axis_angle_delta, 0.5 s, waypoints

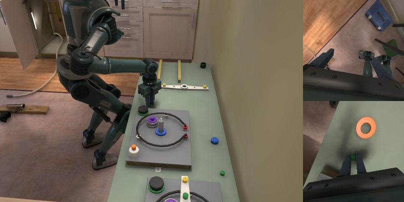R 136 -498 16, 0 -1 -100, 98 19 0, 15. L 387 402 250, 0 0 -100, 0 -100 0, 110. Base. Camera -341 -1345 741, 40 70 -59, 87 -50 0

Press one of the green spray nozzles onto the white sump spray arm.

right position: 1.8 0.1 2.8; rotation: 0.05 0.00 -1.00 0.5; gripper: 0.0
base: 0.0 0.0 0.0
